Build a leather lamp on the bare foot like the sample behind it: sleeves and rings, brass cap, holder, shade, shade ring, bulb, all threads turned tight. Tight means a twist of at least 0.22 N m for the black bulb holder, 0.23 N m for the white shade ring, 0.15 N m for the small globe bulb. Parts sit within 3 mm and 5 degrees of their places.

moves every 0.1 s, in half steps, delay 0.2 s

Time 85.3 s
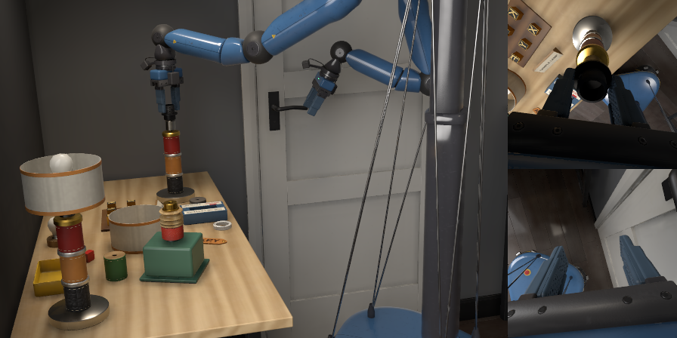C514 R542598836452587512490481598068e644573810 L427584780500600500565500576044e500534749

L500498500500500500479
hold
hold
hold
hold
hold
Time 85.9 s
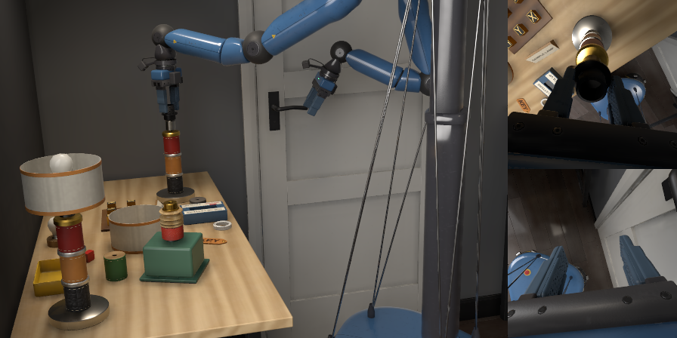C514 R542598836452587512490481598068e644573810 L427584780500600500558500582036e500534749

L502500501500508500500
L502500501500548500500
L502500501500588500500
L500500500500604500500
L500500500500608500500
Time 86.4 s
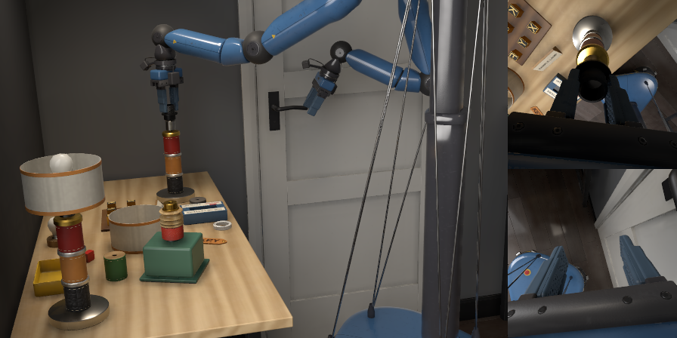C514 R542598836452587512490481598068e644573810 L427584780500600500583500556034e500534749

L500500500500608500500
L500500500500608500500
L500500500500608500500
L500500500500608500500
L500500500500608500500
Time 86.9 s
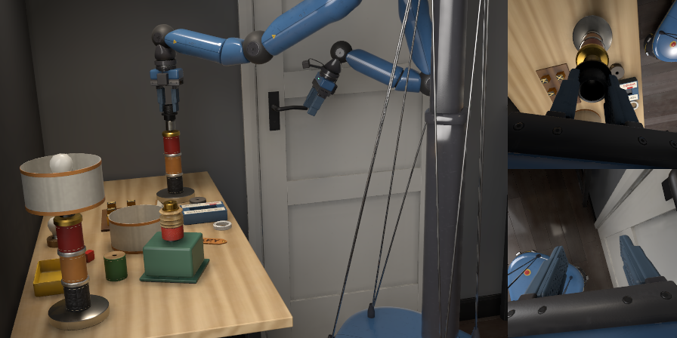C514 R542598836452587512490481598068e644573810 L427584780500600500591500458034e500534749

L500500500500608500500
L500500500500610500500
L500500500500608500500
L499500502500608500500
L499500502500608500500
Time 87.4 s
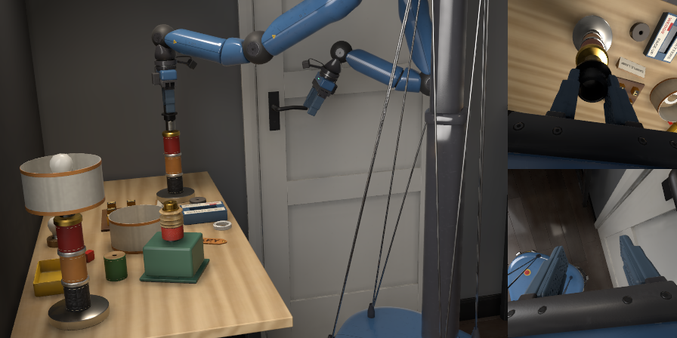C514 R542598836452587512490481598068e644573810 L427584780500600500519500402034e500534749

L499500502500608500500
L499500502500610500500
L499500502500610500500
L499500502500608500500
L499500502500608500500
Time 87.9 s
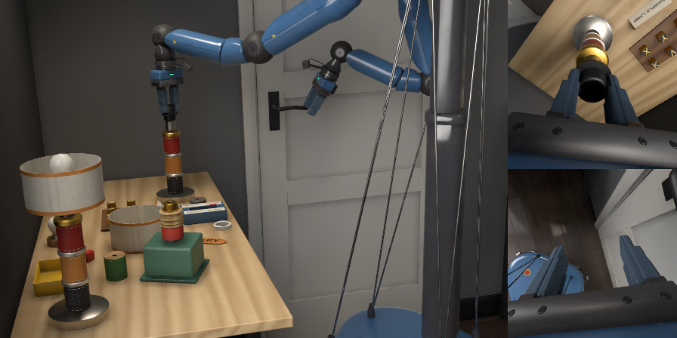C514 R542598835452587512490481598068e644573810 L427584780500600500425500434034e500534749

L499500502500608500500
L499500502500608500500
L499500502500608500500
L499500502500608500500
L501500502500608500500
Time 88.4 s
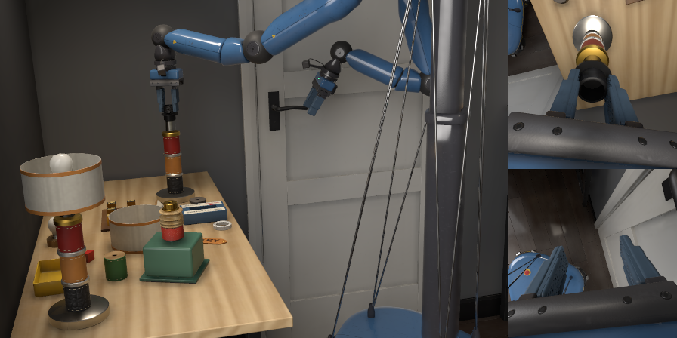C514 R542598835452587512490481598068e644573810 L427584779500600500405500531034e500533749

L501500502500610500500
L501500502500610500500
L501500502500608500500
L501500502500600500511
L501500502500562500500
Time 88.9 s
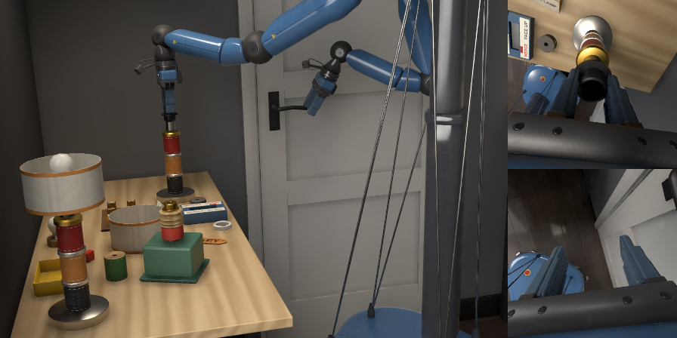C514 R542598835452587512490481598068e644573810 L427584780500600500480500598034e500534749

L502500501500520500500
hold
L500500500500500500500
hold
hold
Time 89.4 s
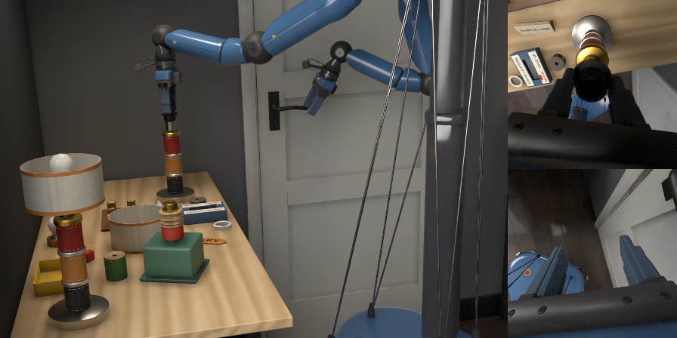C514 R542598836452587512490481598068e644573810 L427584780500600500517500598045e500534749

hold
hold
L500498500500454500500
L502498501500408500500
L502498501500392500500
L500500500500392500500
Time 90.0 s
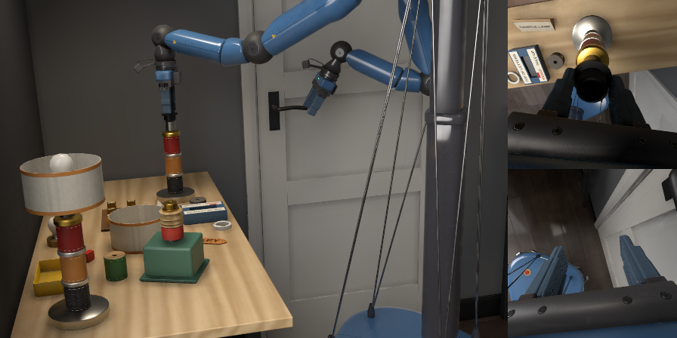C514 R542598836452587512490481598068e644573810 L427584780500600500503500600045e500534749

L500500500500392500500
L500498500500392500500
L500498500500392500500
L500500500500392500500
L500500500500392500500
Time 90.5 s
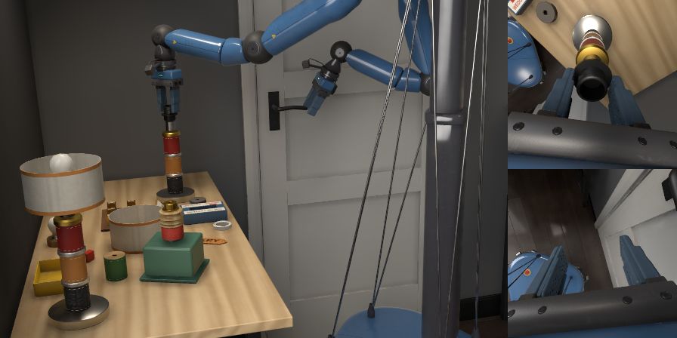C514 R542598836452587512490481598068e644573810 L427584780500600500416500554045e500534749

L500498500500392500500
L500498500500392500500
L502500501500392500500
L502500501500392500500
L501500498500390500500
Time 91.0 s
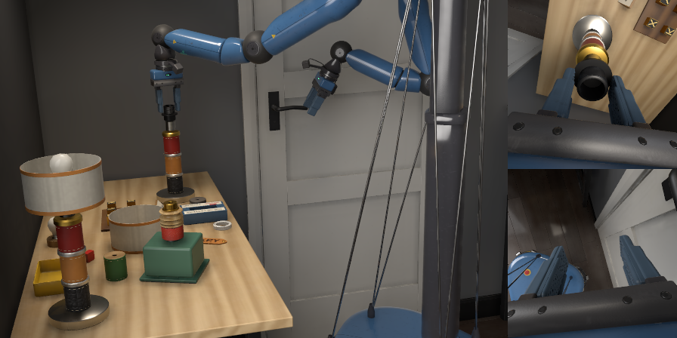C514 R542598836452587512490481598068e644573810 L427584780500600500411500454045e500533749

L501500498500390500500
L500500500500392500500
L500498500500392500500
L500498500500392500500
L500500500502392501500
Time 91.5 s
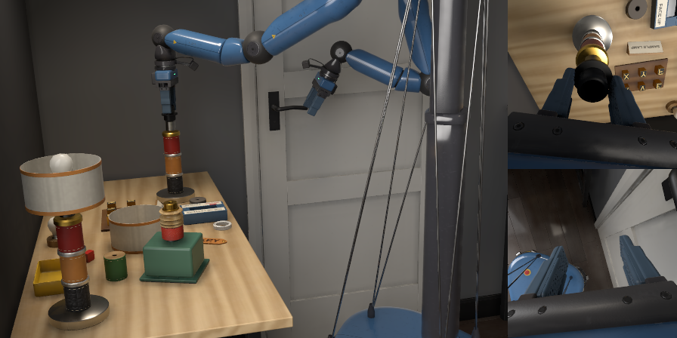C514 R542598836452587512490481598068e644573810 L427584780500600500495500400045e500534749

L500500500502392501500
L500498500500392500500
L500498500500392500500
L502500501500392500500
L502500501500392500500
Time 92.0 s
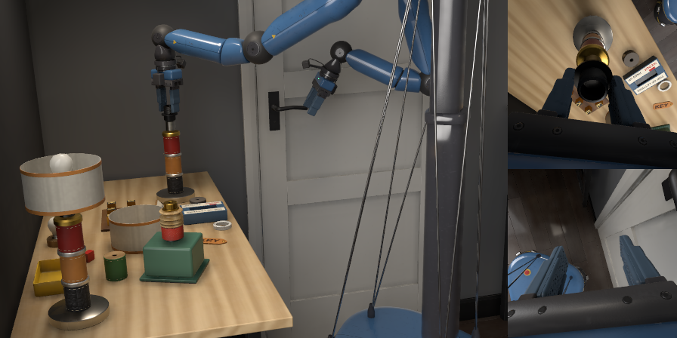C514 R542598836452587512490481598068e644573810 L427584780500600500584500446045e500534749

L500500500500392500500
L500500500500392500500
L501498498500392500500
L500498500500400500500
L500500500500438500500
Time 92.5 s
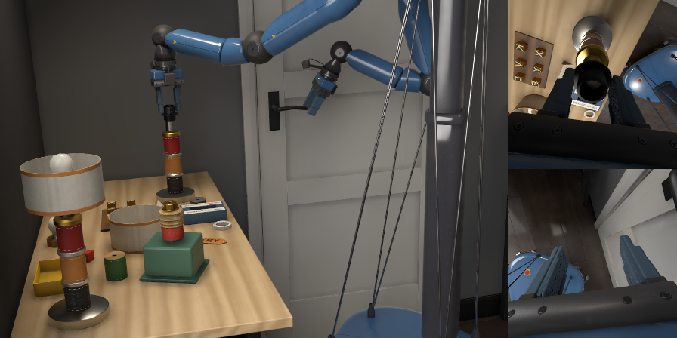C514 R542598836452587512490481598068e644573810 L427584780500600500589500545045e500534749

hold
L500500500500498500500
L500500500500500500479
hold
hold
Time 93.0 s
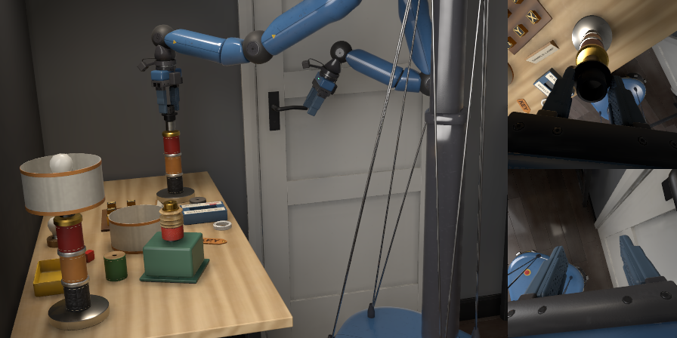C514 R542598836452587512490481598068e644573810 L427584780500600500558500581045e500534749

hold
hold
L502498501
L502498501500508500500
L502498501500546500500
L502498501500586500500
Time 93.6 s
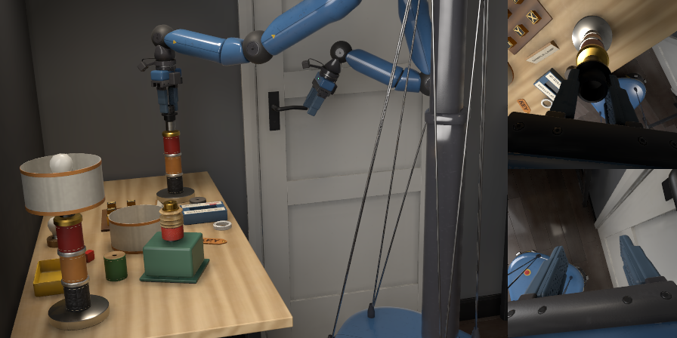C514 R542598835452587512490481598068e644573810 L426584780500600500558500581034e500534749

L502498501500604500500
L502498501500608500500
L500498500500608500500
L500498500500608500500
L500498500500610500500
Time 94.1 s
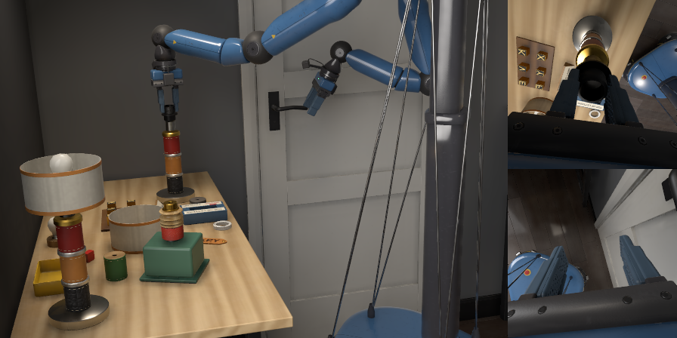C514 R542598836452587512490481598068e644573810 L427584780500600500598500519034e500534749

L500498500500610500500
L500498500500608500500
L500498500500608500500
L500498500500608500500
L500498500500608500500
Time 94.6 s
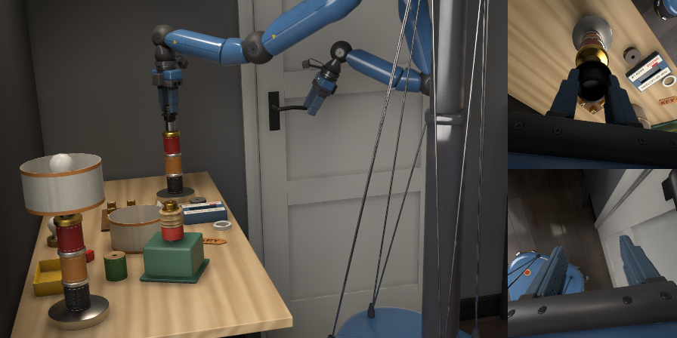C514 R542598836452587512490481598068e644573810 L427584780500600500566500424034e500534749

L498498499500608500500
L499498502500608500500
L499498502500608500500
L499498502500608500500
L499498502500608500500
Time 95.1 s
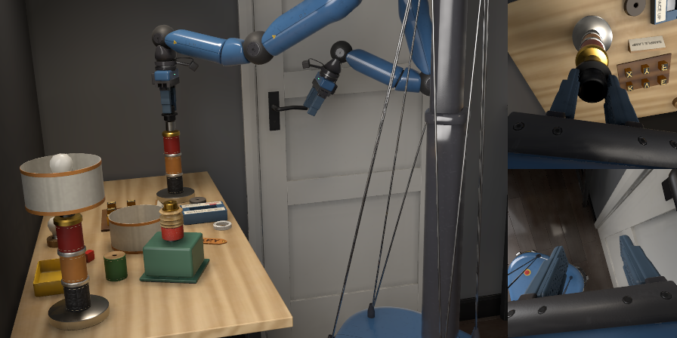C514 R542598835452587512490481598068e644573810 L427584780500600500468500405034e500534749

L499498502500610500500
L499498502500610500500
L499498502500608500500
L499498502500608500500
L499498502500608500500
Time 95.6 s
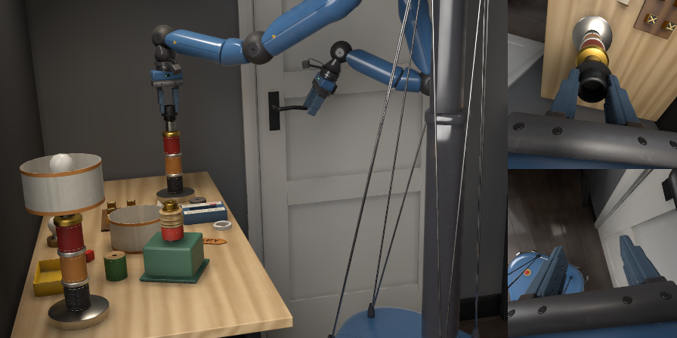C514 R542598835452587512490481598068e644573810 L427584779500600500402500480034e500534749

L501498502500608500500
L501498502500608500500
L501498502500608500500
L501498502500610500500
L501498502500610500500
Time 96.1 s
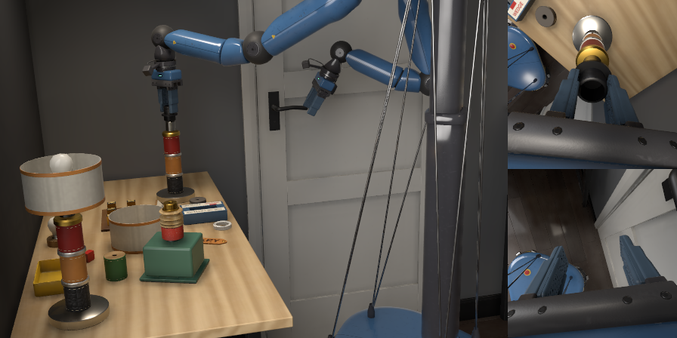C514 R542598835452587512490481598068e644573810 L427584779500600500433500574034e500534749

L501498502500600500511
L501498502500562500500
hold
L502498501
hold
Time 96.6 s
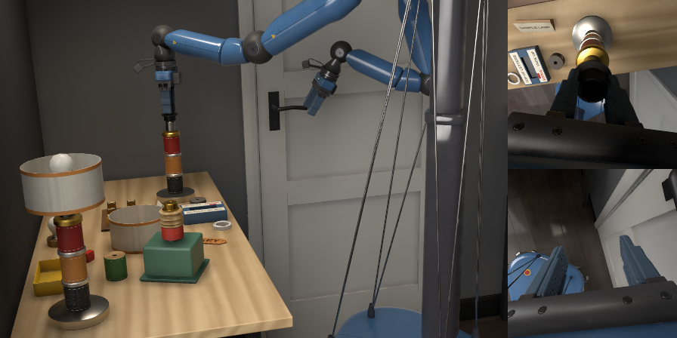C514 R542598835452587512490481598068e644573810 L426584780500600500516500599034e500534749

hold
L502500501500500500500
hold
hold
L501500498500454500500
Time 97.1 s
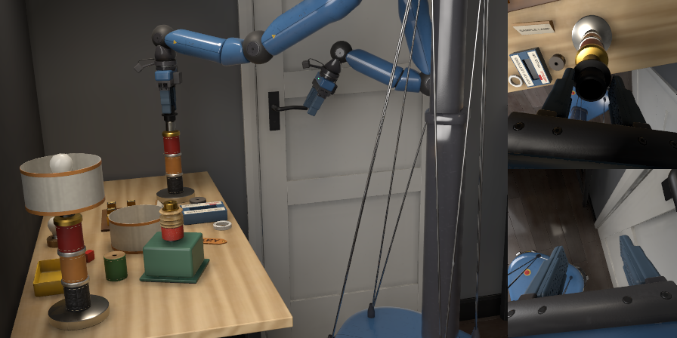C514 R542598836452587512490481598068e644573810 L427584780500600500518500598045e500534749

L500500500500408500500
L500498500500392500500
L500498500500392500500
L500498500500392500500
L500498500500392500500
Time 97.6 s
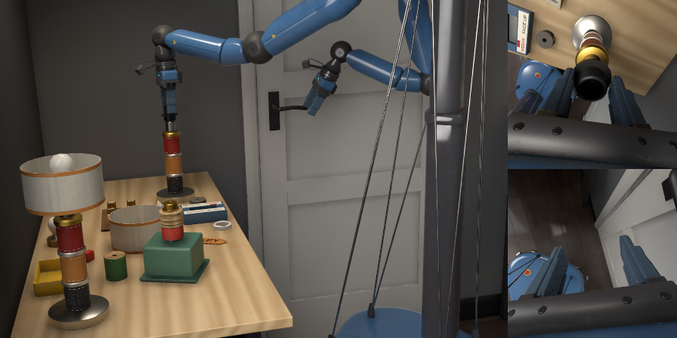C514 R542598836452587512490481598068e644573810 L427584780500600500453500588045e500534749

L500498500500392500500
L501500498500392500500
L501500498500392500500
L500500500500392500500
L500500500500390500500
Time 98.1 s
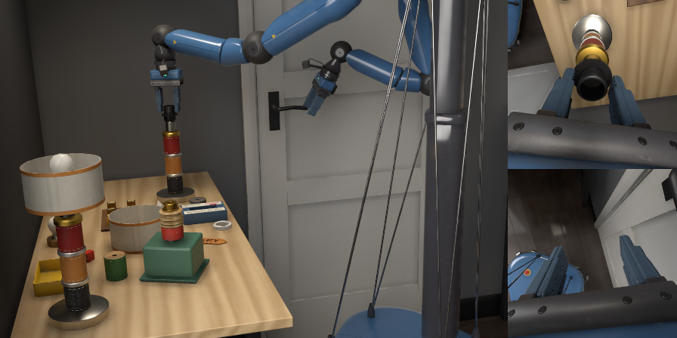C514 R542598836452587512490481598068e644573810 L427584780500600500400500505045e500534749

L502498501500392500500
L502498501500392500500
L500500500500392500500
L500500500500392500500
L500500500500392500500
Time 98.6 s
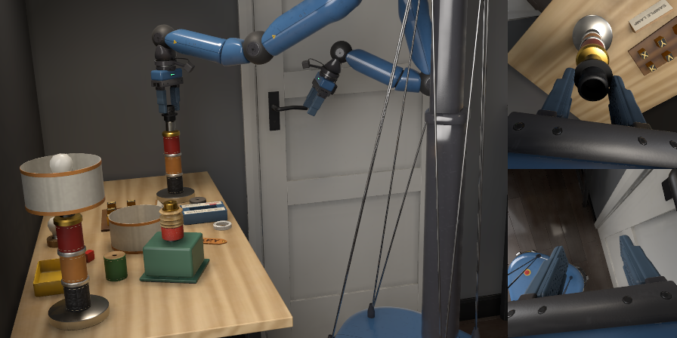C514 R542598836452587512490481598068e644573810 L427584780500600500446500416045e500534749

L500498500502392501500
L500498500502392501500
L501500498500392500500
L500500500500392500500
L500500500500392500500
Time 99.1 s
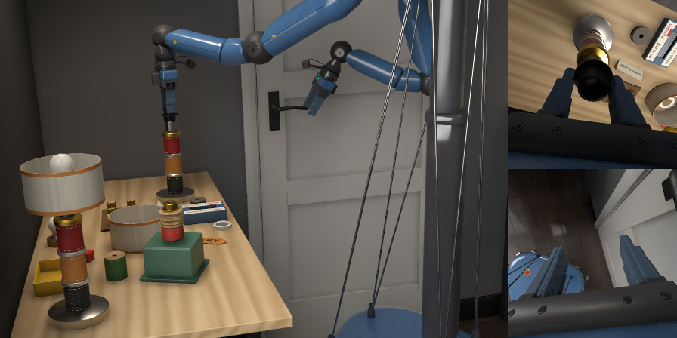C514 R542598836452587512490481598068e644573810 L427584780500600500545500411045e500534749

L502500501500392500500
L500498500500392500500
L500498500500392500500
L500498500500392500500
L500500500500392500500
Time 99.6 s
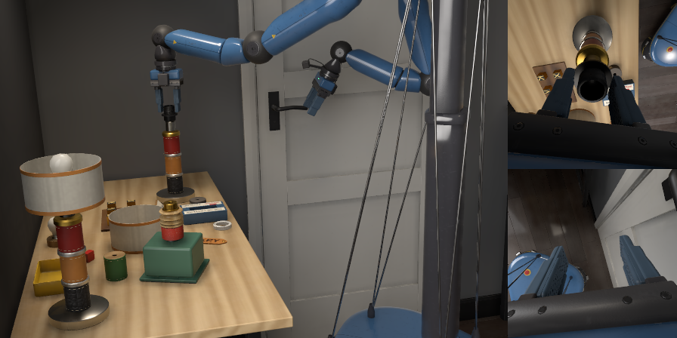C514 R542598836452587512490481598068e644573810 L427584780500600500600500494045e500534749

L500500500502392501500
L500500500500398500500
L502500499500438500500
L502498501500480500500
hold
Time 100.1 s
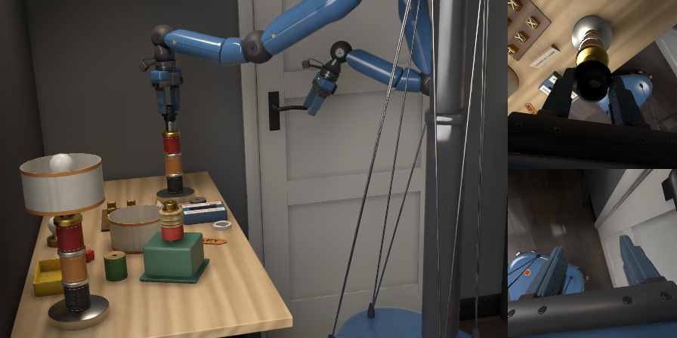C514 R542598836452587512490481598068e644573810 L427584780500600500561500579045e500533749

L500498500500500500479
hold
hold
hold
hold
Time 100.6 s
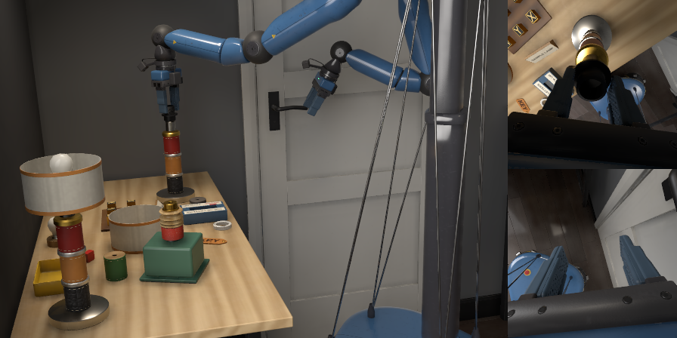C514 R542598836452587512490481598068e644573810 L427584780500600500558500582037e500534749

hold
L500500500500508500500
L500500500500546500500
L500500500500588500500
L500500500500606500500
L500500500500608500500
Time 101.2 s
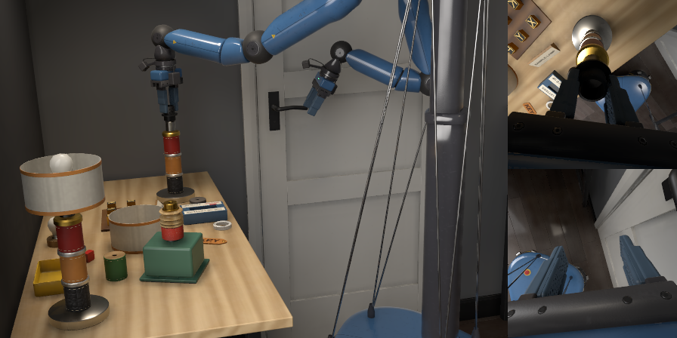C514 R542598836452587512490481598068e644573810 L427584780500600500576500565034e500533749

L500500500500608500500
L500500500500608500500
L500500500500608500500
L500500500500608500500
L500500500500608500500
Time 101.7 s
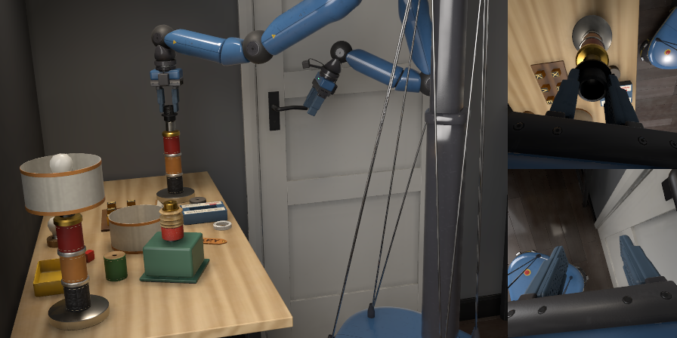C514 R542598836452587512490481598068e644573810 L427584780500600500597500477034e500533749

L500500500502608501500
L500500500502608501500
L499500502500608500500
L499500502500608500500
L499500502500610500500
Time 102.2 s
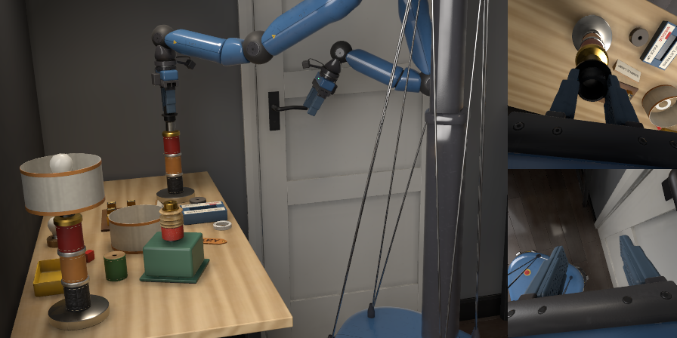C514 R542598836452587512490481598068e644573810 L427584780500600500529500404034e500534749

L499500502500608500500
L499500502500608500500
L499500502500608500500
L499500502500608500500
L499500502500608500500
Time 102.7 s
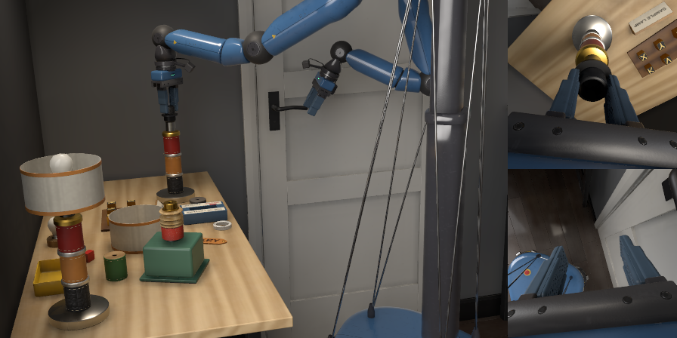C514 R542598835452587512490481598068e644573810 L427584780500600500432500426034e500534749

L499500502500610500500
L499500502500608500500
L499500502500608500500
L499500502500610500500
L501500502500608500500
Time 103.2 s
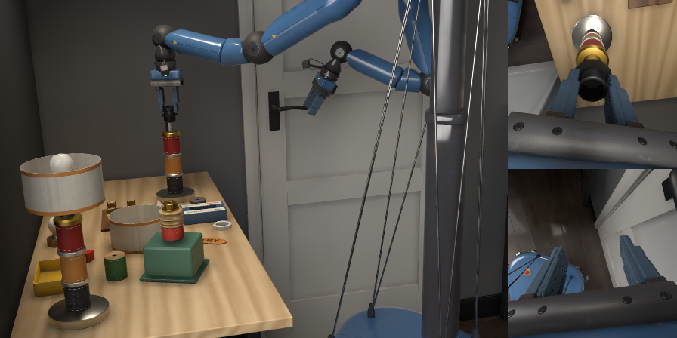C514 R542598835452587512490481598068e644573810 L427584780500600500405500531034e500534749

L501500502500608500500
L501500502500608500500
L501500502500608500500
L501500502500602500511
L501500502500562500500
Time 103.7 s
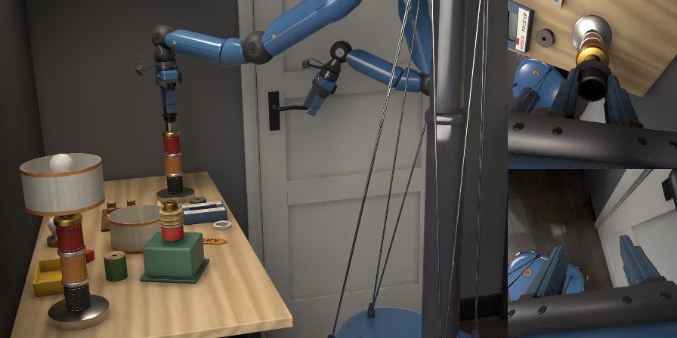C514 R542598835452587512490481598068e644573810 L427584780500600500469500595034e500534749

L502500501500522500500
hold
hold
hold
hold
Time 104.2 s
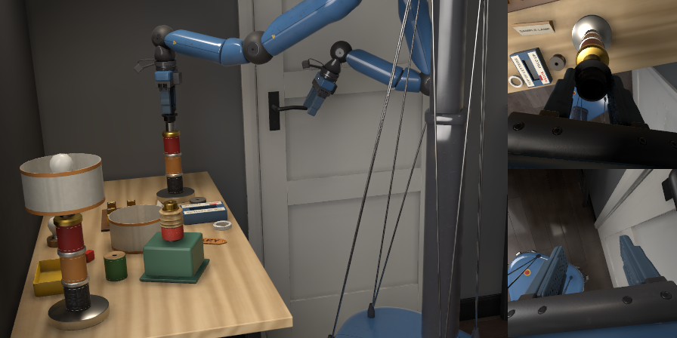C514 R542598836452587512490481598068e644573810 L427584780500600500518500598045e500534749

hold
L498500499
L500500500500492500500
L500498500500456500500
L500498500500416500500
L500498500500400500500
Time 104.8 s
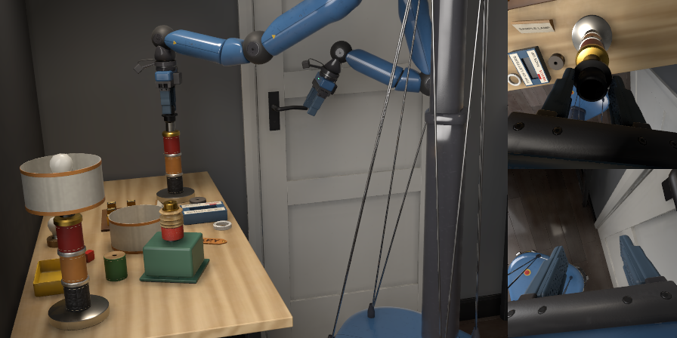C514 R542598836452587512490481598068e644573810 L427584780500600500510500599045e500534749

L500498500500398500500
L500498500500398500500
L500500500500396500500
L502500501500396500500
L502500501500398500500
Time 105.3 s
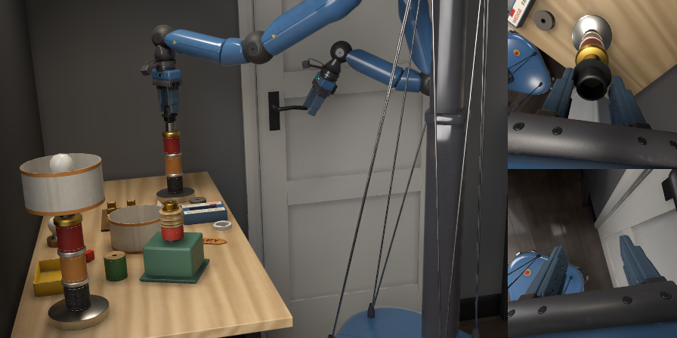C514 R542598836452587512490481598068e644573810 L427584780500600500425500566045e500534749

L500500500500398500500
L500500500500396500500
L501498498500396500500
L501498498501398498500
L500500500501398498500
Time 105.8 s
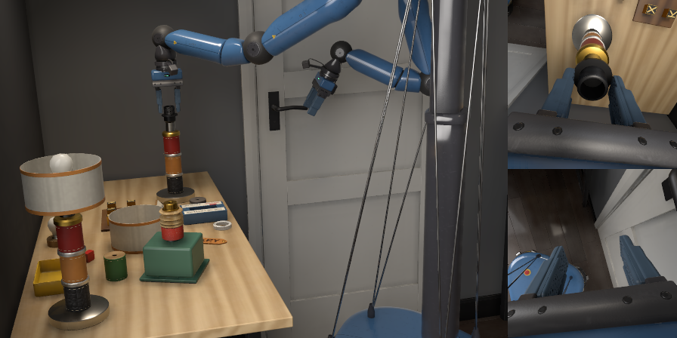C514 R542598836452587512490481598068e644573810 L427584780499600500404499473045e500534749

L500500500500404500500
L500498500500440500500
L500498500500480500500
hold
L502500501500500500479
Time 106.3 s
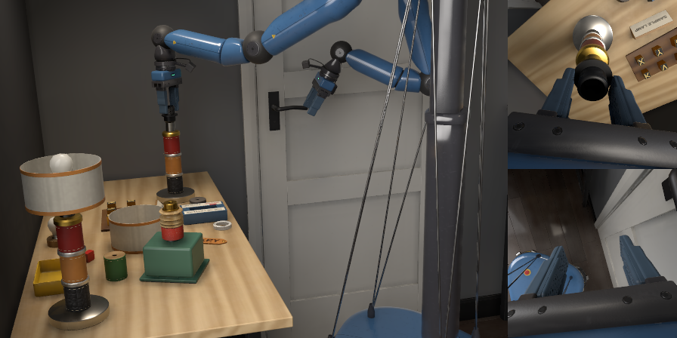C514 R542598836452587512490481598068e644573810 L427584780500600500449500414045e500534749

hold
hold
hold
hold
hold
